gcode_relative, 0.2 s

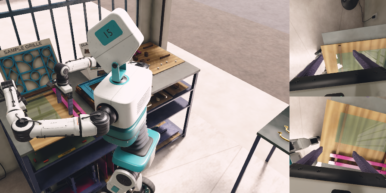R 433 26 127, 4 8 -100, 91 -42 0, 127. L 537 232 129, -4 -8 -100, 89 -45 0, 127. Base. Camera -420 920 1123, 28 -74 -61, -92 -38 4

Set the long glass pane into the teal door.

T2 G91 G1 X-0.1 Y0.7 Z0.0
M100 (base) 0.0 0.0 -2.2
